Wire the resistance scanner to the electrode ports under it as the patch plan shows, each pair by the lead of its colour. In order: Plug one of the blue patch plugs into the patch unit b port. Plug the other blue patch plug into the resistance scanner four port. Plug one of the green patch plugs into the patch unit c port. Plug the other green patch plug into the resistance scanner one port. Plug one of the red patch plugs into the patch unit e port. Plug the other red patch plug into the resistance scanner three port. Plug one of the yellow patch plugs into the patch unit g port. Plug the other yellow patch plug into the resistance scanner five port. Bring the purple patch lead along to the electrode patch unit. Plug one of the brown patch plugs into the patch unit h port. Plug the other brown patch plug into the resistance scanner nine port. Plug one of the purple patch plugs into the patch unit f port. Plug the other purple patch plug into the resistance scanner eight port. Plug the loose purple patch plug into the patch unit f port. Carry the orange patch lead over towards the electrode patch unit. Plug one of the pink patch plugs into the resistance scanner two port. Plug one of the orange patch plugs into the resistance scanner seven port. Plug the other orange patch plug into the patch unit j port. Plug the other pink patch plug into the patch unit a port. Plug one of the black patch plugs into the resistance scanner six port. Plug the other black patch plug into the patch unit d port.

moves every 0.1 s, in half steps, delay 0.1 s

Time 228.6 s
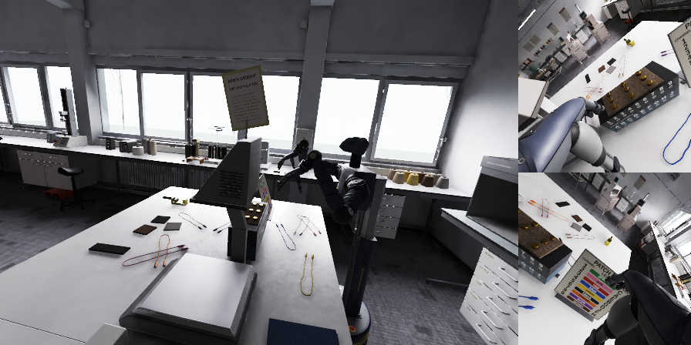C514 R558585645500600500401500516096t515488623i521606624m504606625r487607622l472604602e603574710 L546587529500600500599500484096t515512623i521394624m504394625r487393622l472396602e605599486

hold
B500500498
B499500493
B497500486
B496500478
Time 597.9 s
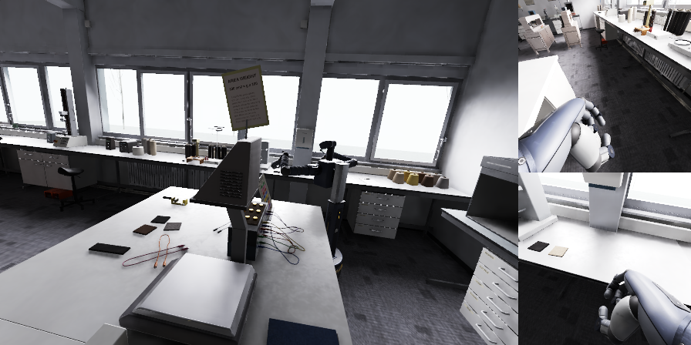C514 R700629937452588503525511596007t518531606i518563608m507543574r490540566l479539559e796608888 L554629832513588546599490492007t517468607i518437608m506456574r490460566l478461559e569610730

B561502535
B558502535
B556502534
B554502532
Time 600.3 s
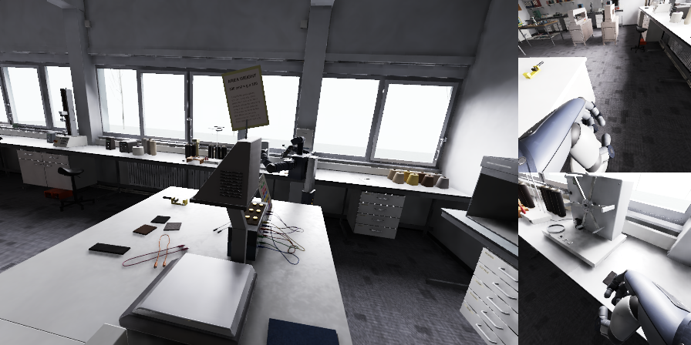C514 R587629988454588485488510599007t518531606i518563608m507543574r490540566l479539559e689608979 L487629838495588548595490528007t517468607i518437608m506456574r490460566l478461559e536610748

B512500505
B515500505
B519500505
B522500506
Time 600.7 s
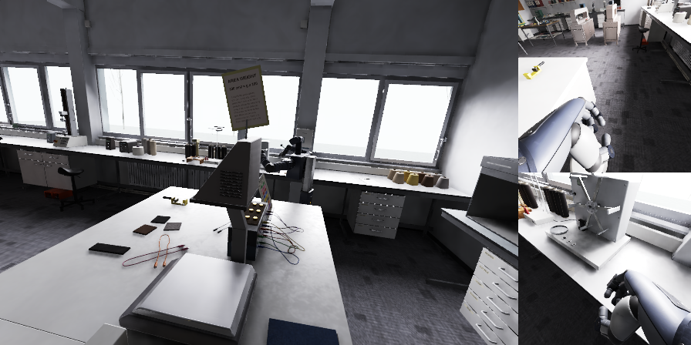C514 R579629991455588485487510599007t518531606i518563608m507543574r490540566l479539559e683608983 L483629838494588548595490530007t517468607i518437608m506456574r490460566l478461559e534610749

B525500507
B529500508
B532500510
B535500511
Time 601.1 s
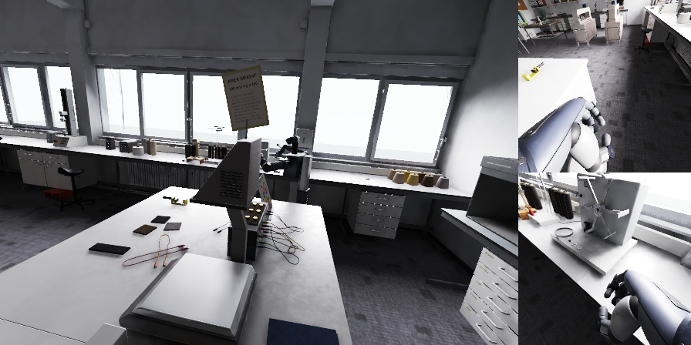C514 R566629995455588484484510598007t518531606i518563608m507543574r490540566l479539559e670608990 L473629841493588547594490532007t517468607i518437608m506456574r490460566l478461559e527610753

B538500513
R500500500 B541500514
B543501515
B546501516
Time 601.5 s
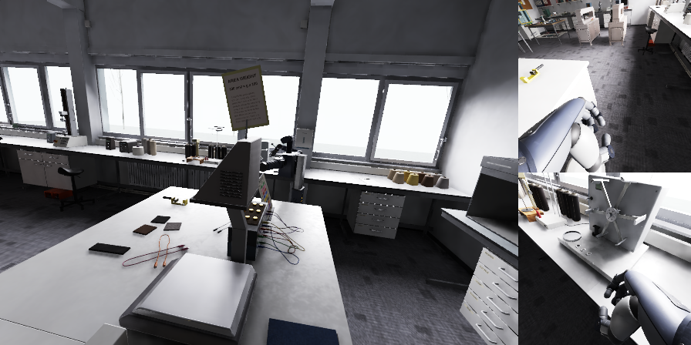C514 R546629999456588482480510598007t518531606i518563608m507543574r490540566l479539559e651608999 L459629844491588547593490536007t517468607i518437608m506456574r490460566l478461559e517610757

B549501516
B552501516
B554501518
B556501519
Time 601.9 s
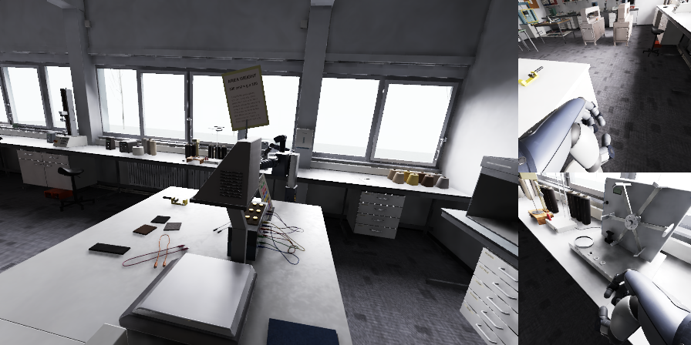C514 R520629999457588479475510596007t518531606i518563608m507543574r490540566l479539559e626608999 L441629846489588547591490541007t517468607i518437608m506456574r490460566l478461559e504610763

B558501519
B561501520
R497500499 B563501521
B565501522
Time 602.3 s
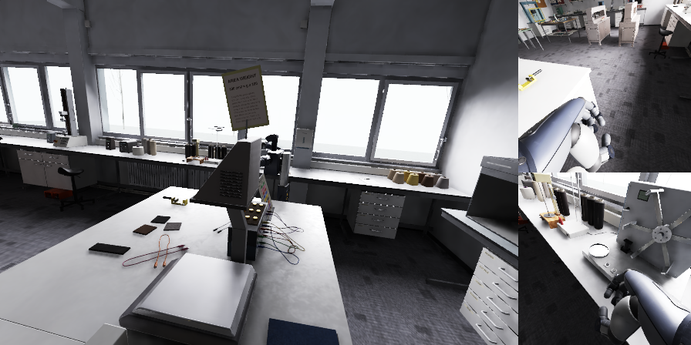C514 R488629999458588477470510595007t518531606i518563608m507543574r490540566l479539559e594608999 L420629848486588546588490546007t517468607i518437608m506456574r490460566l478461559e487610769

B566501522
B568502523
B569502524
B571502523
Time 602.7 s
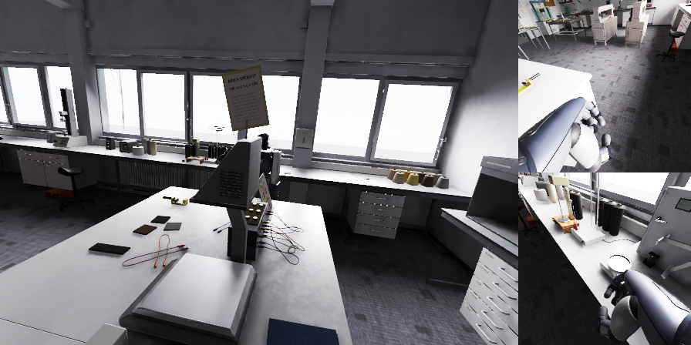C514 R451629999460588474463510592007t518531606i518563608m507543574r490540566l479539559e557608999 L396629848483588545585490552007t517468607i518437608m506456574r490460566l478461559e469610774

B572502522
B573502524
B574502524
B575502524
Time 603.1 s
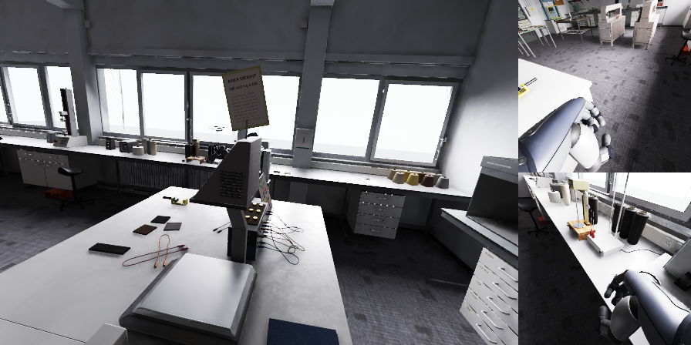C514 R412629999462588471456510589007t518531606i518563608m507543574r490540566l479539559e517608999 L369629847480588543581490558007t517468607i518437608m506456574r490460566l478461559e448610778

B575502524
B576502525
B576502525
B576502525
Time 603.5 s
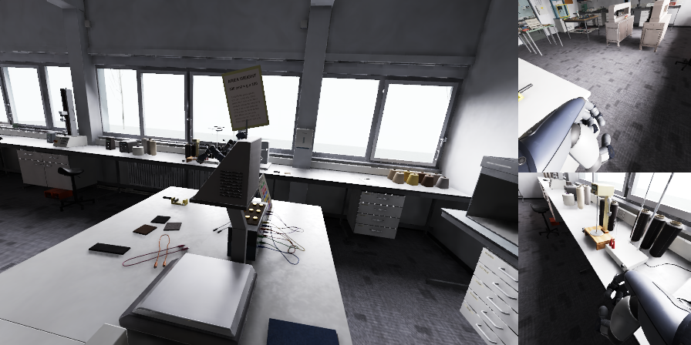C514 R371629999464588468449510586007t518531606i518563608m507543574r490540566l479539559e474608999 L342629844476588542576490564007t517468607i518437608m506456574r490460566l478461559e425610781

B576502525
L502500498 B576502525
B576502525
B576502524
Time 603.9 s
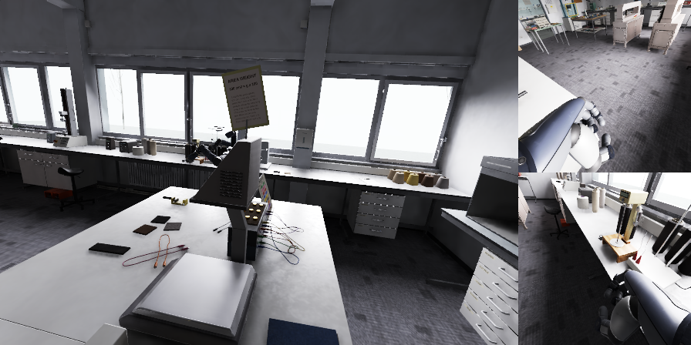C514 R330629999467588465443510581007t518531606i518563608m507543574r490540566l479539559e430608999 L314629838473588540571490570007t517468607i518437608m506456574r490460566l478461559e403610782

B575502524
B574502524
B573502524
B572501523
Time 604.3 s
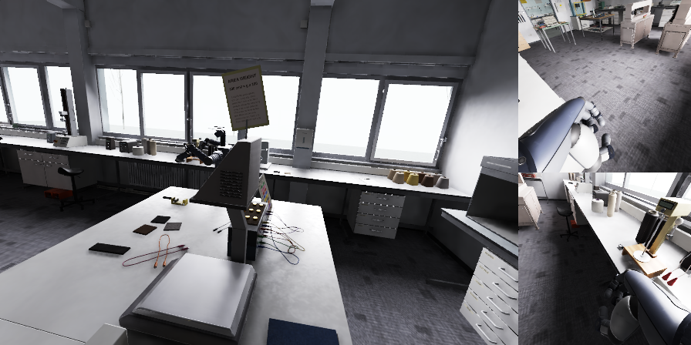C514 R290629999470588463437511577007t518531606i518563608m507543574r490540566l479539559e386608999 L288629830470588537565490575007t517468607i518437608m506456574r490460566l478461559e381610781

B571501522
B570501523
B568502524
B567502523
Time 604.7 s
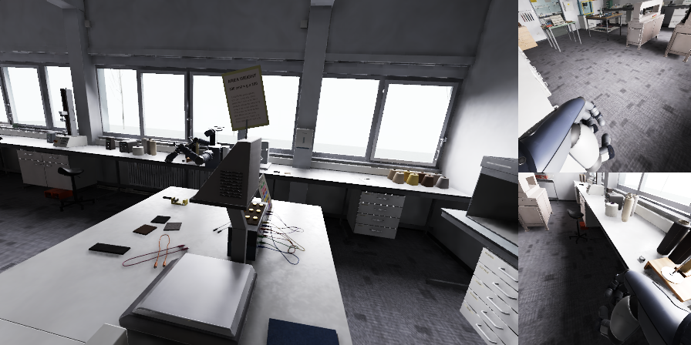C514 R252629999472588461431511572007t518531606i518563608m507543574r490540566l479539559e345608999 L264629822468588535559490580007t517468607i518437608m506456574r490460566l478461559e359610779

B565501521
B563501519
B561501520
B559501520
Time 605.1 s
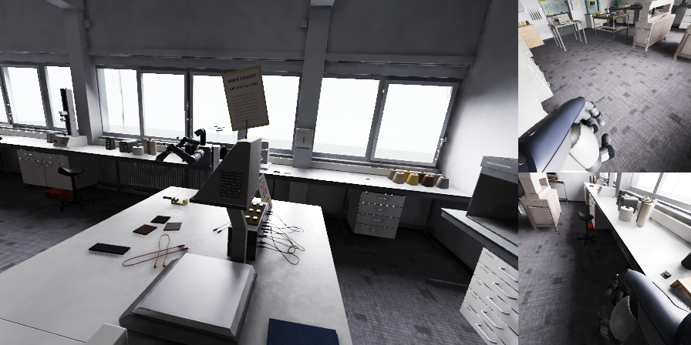C514 R219629990475588459427510567007t518531606i518563608m507543574r490540566l479539559e307608999 L242629812465588533554490584007t517468607i518437608m506456574r490460566l478461559e340610776

B557501519
B555501519
R502500500 L500500500 B552501517
B549501516
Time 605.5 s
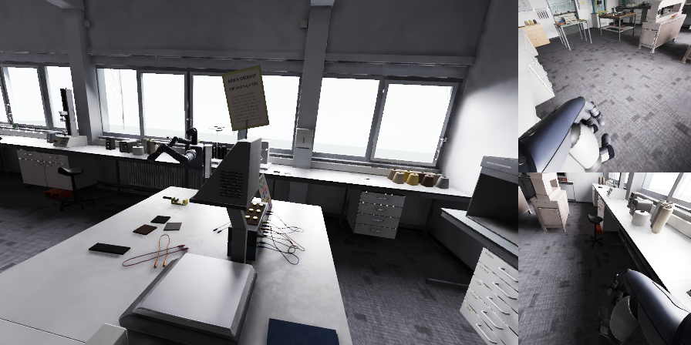C514 R190629979477588458423510563007t518531606i518563608m507543574r490540566l479539559e274608999 L224629802463588531549490587007t517468607i518437608m506456574r490460566l478461559e324610772

B547501515
B545501515
R502498500 B542501513
B538501512
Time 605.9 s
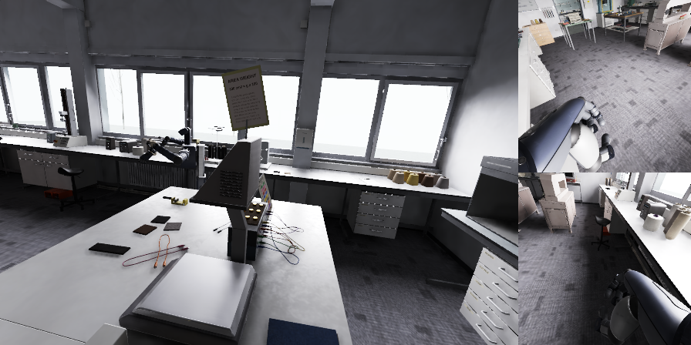C514 R168629969480588457420510559007t518531606i518563608m507543574r490540566l479539559e247608999 L210629793462588529545490589007t517468607i518437608m506456574r490460566l478461559e310610768

B535501511
B533500510
B530500508
B526500508
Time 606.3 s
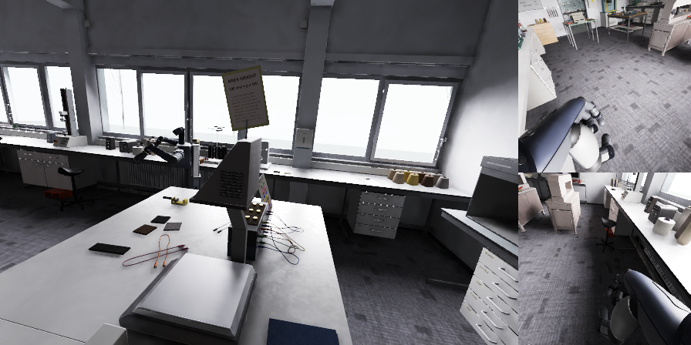C514 R151629960481588456418510556007t518531606i518563608m507543574r490540566l479539559e227608999 L199629786461588528542490590007t517468607i518437608m506456574r490460566l478461559e300610764

B523500508
B520500506
B516500506
B513500505
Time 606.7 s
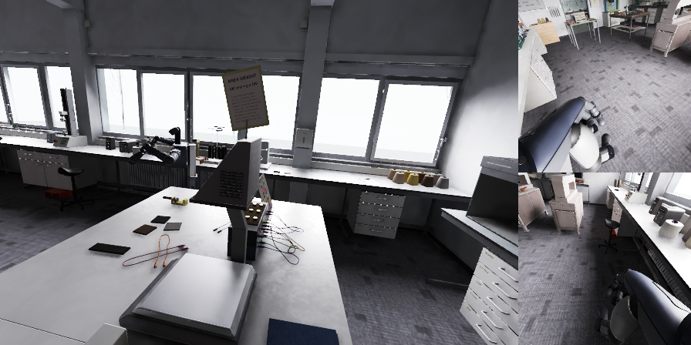C514 R140629955482588456417510555007t518531606i518563608m507543574r490540566l479539559e214608999 L192629782461588527540490591007t517468607i518437608m506456574r490460566l478461559e293610762

B510500505
B506500504
hold
hold
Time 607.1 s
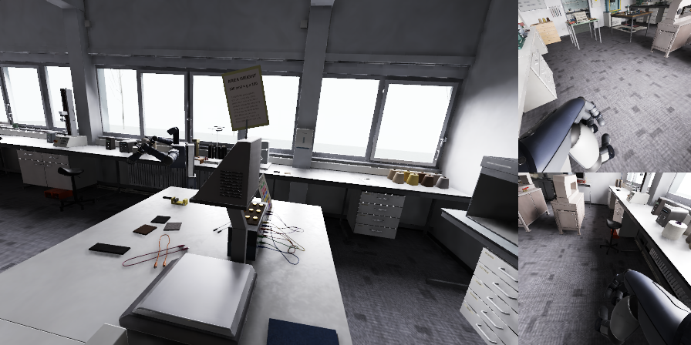C514 R136629952482588456416511554007t518531606i518563608m507543574r490540566l479539559e209608999 L189629780460588527539490592007t517468607i518437608m506456574r490460566l478461559e290610761

hold
hold
hold
hold
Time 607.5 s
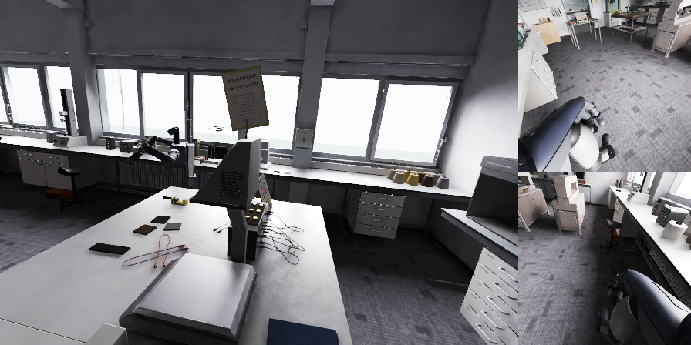C514 R137629952482588455416510554007t518531606i518563608m507543574r490540566l479539559e209608999 L190629780460588527539490592007t517468607i518437608m506456574r490460566l478461559e290610761

hold
hold
B501500501
B505500506
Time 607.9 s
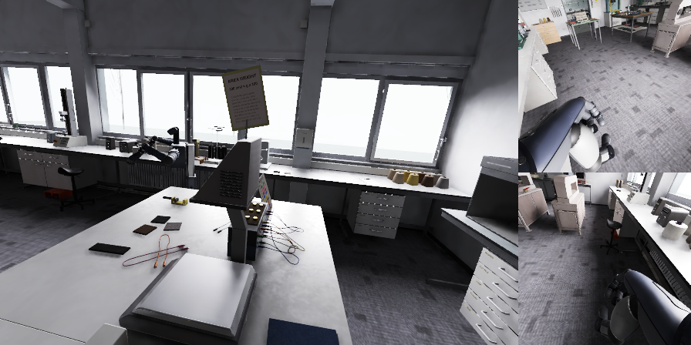C514 R137629952482588455416510554007t518531606i518563608m507543574r490540566l479539559e209608999 L190629780460588526539490592007t517468607i518437608m506456574r490460566l478461559e291610761

B512500514
B520500523
B528501532
R494502494 B535501540
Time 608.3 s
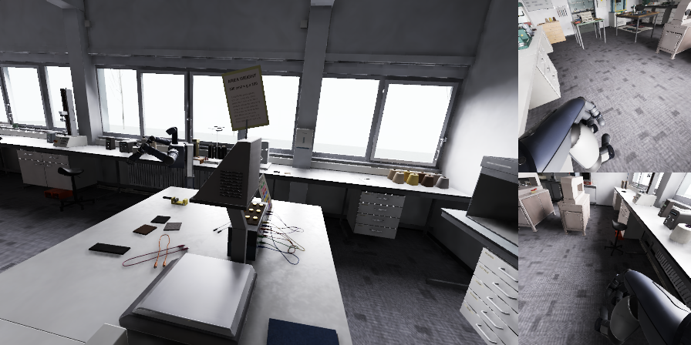C514 R128629943485588454413510549007t518531606i518563608m507543574r490540566l479539559e199608999 L191629774459588524534490594007t517468607i518437608m506456574r490460566l478461559e292610760

L500502496 B541502547
B547502555
B553503562
B557503567
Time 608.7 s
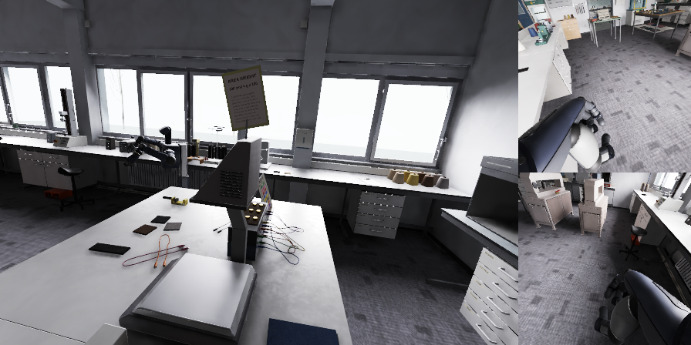C514 R106629913492588453407510535007t518531606i518563608m507543574r490540566l479539559e165608999 L194629756455588517519490598007t517468607i518437608m506456574r490460566l478461559e296610758

B561504572
B564504576
R501500496 L502502497 B567505579
B568505580
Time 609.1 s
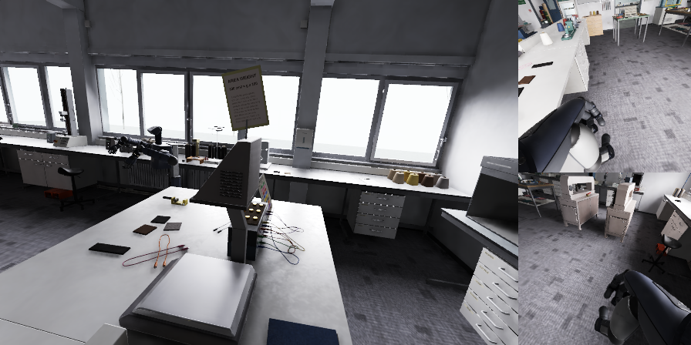C514 R082629864503588452401511513007t518531606i518563608m507543574r490540566l479539559e122608966 L203629731453588507497490599007t517468607i518437608m506456574r490460566l478461559e302610756

B569505581
B568505580
B567505579
B564505576
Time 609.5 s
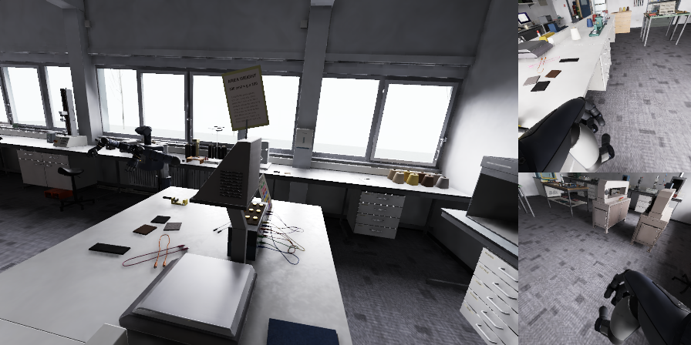C514 R069629805515588454401511489007t518531606i518563608m507543574r490540566l479539559e083608914 L220629706453588495472490596007t517468607i518437608m506456574r490460566l478461559e309610755

B561505572
B558504567
B553504560
R502498504 B548503555
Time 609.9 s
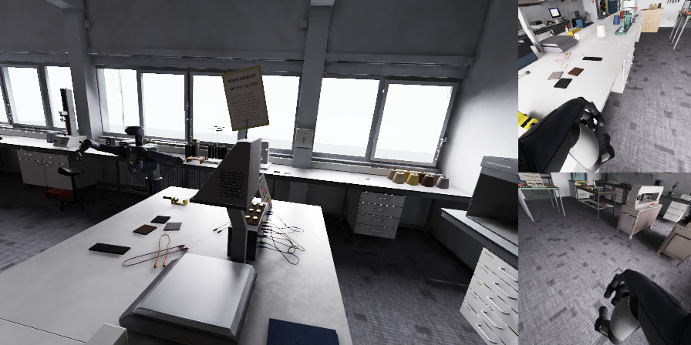C514 R071629753524588459406511468007t518531606i518563608m507543574r490540566l479539559e059608861 L239629688454588485452490587007t517468607i518437608m506456574r490460566l478461559e316610756

B542503548
L501498504 B535502540
B528502532
R499498506 L499498504 B521501523
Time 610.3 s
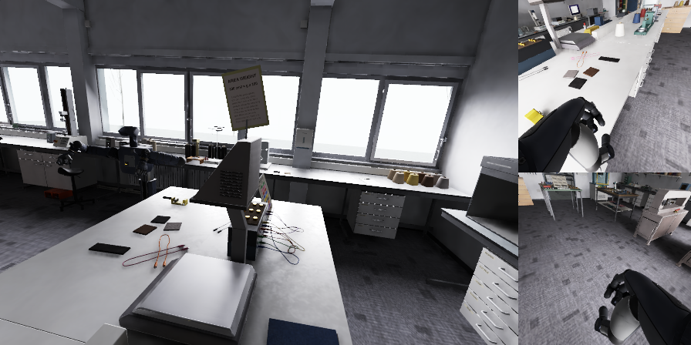C514 R078629719530588463412511454007t518531606i518563608m507543574r490540566l479539559e051608821 L254630679457588479440490579007t517468607i518437608m506456574r490460566l478461559e320610758

B513501514
R497498507 L496498503
B501501493
B500501477
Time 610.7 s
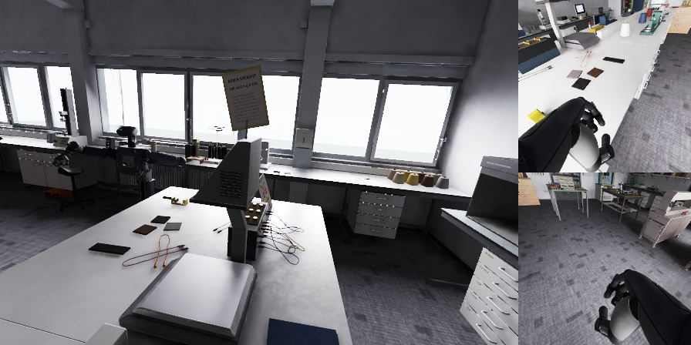C514 R080629711531588464413511452007t518531606i518563608m507543574r490540566l479539559e049608809 L257630676458588478438490578007t517468607i518437608m506456574r490460566l478461559e321610757

L498498500 B499501460
R496502499 B499501447
B500501441
B501501442
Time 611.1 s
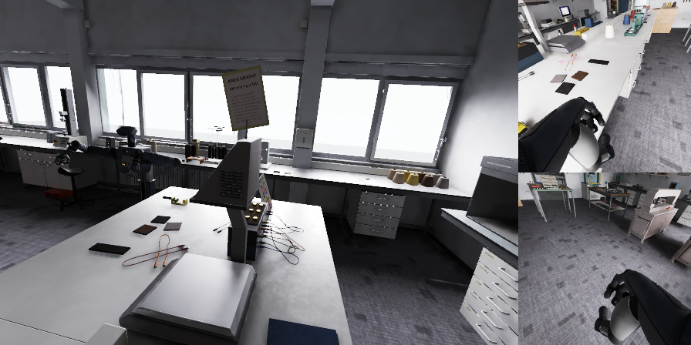C514 R068629727526588460407510464007t518531606i518563608m507543574r490540566l479539559e050609825 L239629669455588483448490585007t517468607i518437608m506456574r490460566l478461559e315610742

B500501450
B500501464
B500501483
R505498496 L504500500
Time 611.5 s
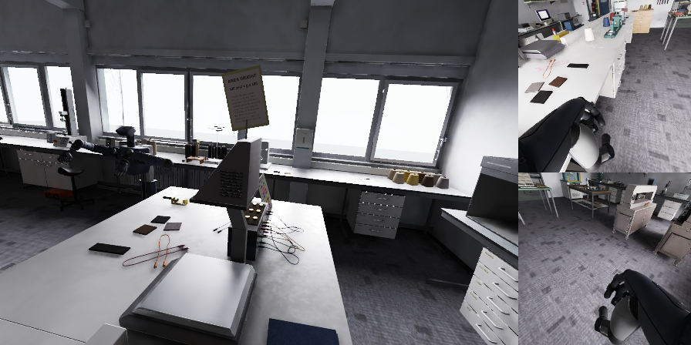C514 R058629745520588456403511476007t518531606i518563608m507543574r490540566l479539559e055609846 L220629664453588489460490591007t517468607i518437608m506456574r490460566l478461559e304610724

hold
R502500499
hold
hold
